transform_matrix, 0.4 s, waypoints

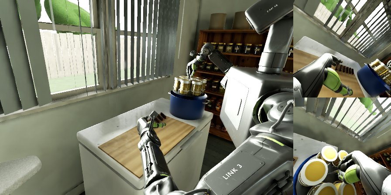R 211 -621 302, -1 -1 -100, 59 -81 0, 0, tips 16 40 122, 24 55 124, 3 48 122, -10 43 56, -22 42 51. L 397 -116 160, -40 -89 -21, -91 41 -1, 89, tips 15 6 124, 21 -97 127, 4 -100 125, -12 -100 121, -27 -96 106. Base. Camera 309 562 527, 18 -92 -34, -98 -20 4
right matrix: 0.805 0.593 -0.010 0.211 0.593 -0.805 -0.007 -0.621 -0.012 0.000 -1.000 0.302; gripper: 0.000; thumb: 0.016 0.040 0.122; index: 0.024 0.055 0.124; middle: 0.003 0.048 0.122; ring: -0.010 0.043 0.056; little: -0.022 0.042 0.051
left matrix: -0.091 -0.914 -0.396 0.397 -0.185 0.407 -0.895 -0.116 0.979 -0.008 -0.206 0.160; gripper: 0.089; thumb: 0.015 0.006 0.124; index: 0.021 -0.097 0.127; middle: 0.004 -0.100 0.125; ring: -0.012 -0.100 0.121; little: -0.027 -0.096 0.106
base: 0.000 0.000 0.000

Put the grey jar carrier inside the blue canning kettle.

right matrix: 0.800 0.600 -0.005 0.212 0.600 -0.800 -0.022 -0.619 -0.017 0.014 -1.000 0.184; thumb: 0.019 0.067 0.108; index: 0.020 0.040 0.117; middle: 0.005 0.039 0.117; little: -0.021 0.042 0.051
left matrix: -0.091 -0.913 -0.397 0.397 -0.183 0.407 -0.895 -0.115 0.979 -0.009 -0.204 0.160; gripper: 0.090; index: 0.021 -0.102 0.125; middle: 0.004 -0.101 0.125; ring: -0.012 -0.101 0.121; little: -0.028 -0.100 0.104
